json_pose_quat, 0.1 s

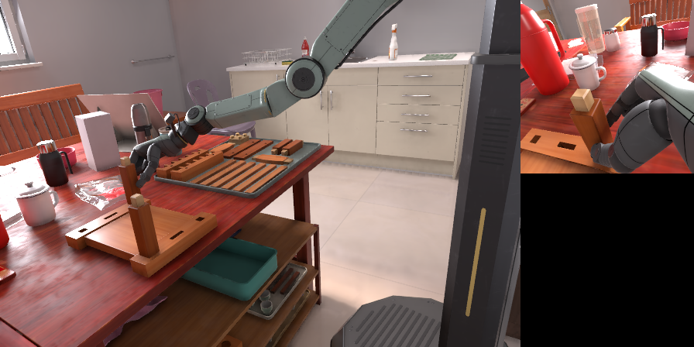R 697 461 100, -13 72 -68, 98 19 1, 18, tips 20 29 148, 21 78 150, 9 54 76, -14 52 68. Base. Camera -255 902 469, 66 -66 -36, -73 -68 -9
{"arm": {"position": [0.697, 0.461, 0.100], "rotation": [0.304, -0.582, -0.710, -0.255], "gripper": 0.018, "thumb": [0.020, 0.029, 0.148], "index": [0.021, 0.078, 0.150], "middle": [0.009, 0.054, 0.076], "ring": [-0.014, 0.052, 0.068]}, "base": [0.000, 0.000, 0.000]}

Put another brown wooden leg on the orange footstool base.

{"arm": {"position": [0.697, 0.461, 0.099], "gripper": 0.020, "thumb": [0.020, 0.027, 0.148], "index": [0.021, 0.080, 0.150]}}
